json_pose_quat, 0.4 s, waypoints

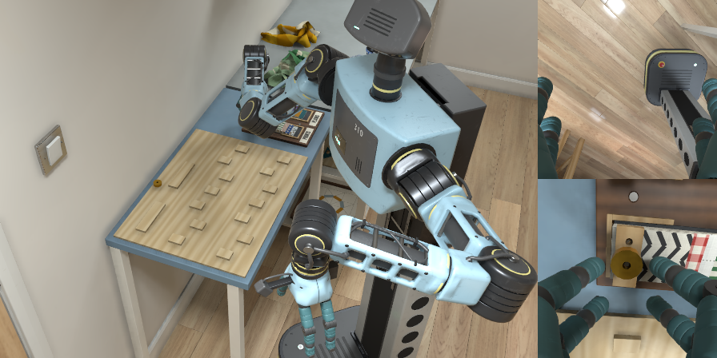R 119 -650 66, 0 0 -100, -81 59 0, 34, tips 18 -25 132, 19 25 131, -19 24 131, -19 -24 131. L 384 370 397, 0 0 -100, 0 -100 0, 112, tips 19 66 131, 19 -66 131, -19 -66 131, -19 66 131. Base. Camera 676 936 1288, -27 -69 -67, -94 35 2
{"right": {"position": [0.119, -0.650, 0.066], "rotation": [0.000, 0.455, -0.891, 0.001], "gripper": 0.034, "thumb": [0.018, -0.025, 0.132], "index": [0.019, 0.025, 0.131], "middle": [-0.019, 0.024, 0.131], "ring": [-0.019, -0.024, 0.131]}, "left": {"position": [0.384, 0.370, 0.397], "rotation": [0.000, 1.000, 0.000, -0.001], "gripper": 0.112, "thumb": [0.019, 0.066, 0.131], "index": [0.019, -0.066, 0.131], "middle": [-0.019, -0.066, 0.131], "ring": [-0.019, 0.066, 0.131]}, "base": [0.000, 0.000, 0.000]}

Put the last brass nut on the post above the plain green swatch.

{"right": {"position": [0.119, -0.650, 0.073], "rotation": [0.001, 0.457, -0.890, 0.001], "gripper": 0.033, "thumb": [0.018, -0.025, 0.131], "index": [0.019, 0.024, 0.131], "middle": [-0.019, 0.025, 0.131]}, "left": {"position": [0.384, 0.369, 0.397]}}
